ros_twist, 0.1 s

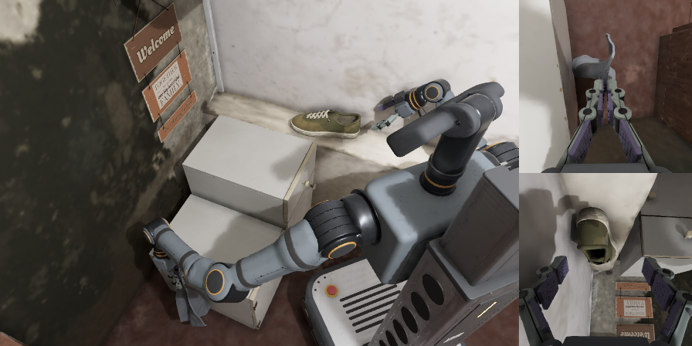R 554 -233 592, 47 49 -73, -73 68 -1, 96. L 312 601 369, -34 -1 -94, -67 70 23, 2. Camera -271 459 1552, 60 -17 -78, -34 -94 -5

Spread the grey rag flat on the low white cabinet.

right_twist: {linear: {x: 0.000, y: 0.000, z: 0.000}, angular: {x: 0.00, y: 0.00, z: 0.00}}
right_gripper: {position: 0.096}
left_twist: {linear: {x: 0.019, y: -0.024, z: -0.017}, angular: {x: -0.09, y: -0.27, z: -0.39}}
left_gripper: {position: 0.000}
